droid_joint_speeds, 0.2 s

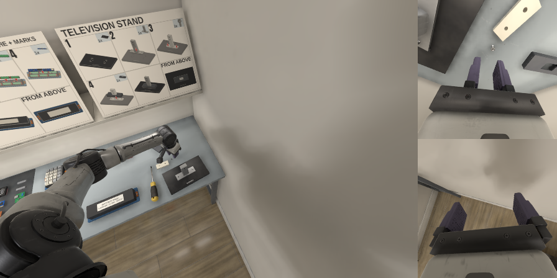R joints -51 -8 20 119 55 -28 127, 170 -310 69, 77 2 -63, -1 -100 -5, 94. L joints 13 50 -29 79 53 -74 17, 428 485 61, 0 -1 -100, -14 99 -1, 28. Torso joints 525. Base. Head 40 56. Camera 214 46 862, 43 36 -83, 64 -77 0

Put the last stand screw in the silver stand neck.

[0.00, 0.00, 0.00, 0.00, 0.00, 0.00, 0.00, 0.00, -0.11, 0.05, 0.06, -0.01, 0.04, 0.08, 0.06, 0.71, 0.000, 0.000, 0.000, 0.00, 0.00, 0.00]
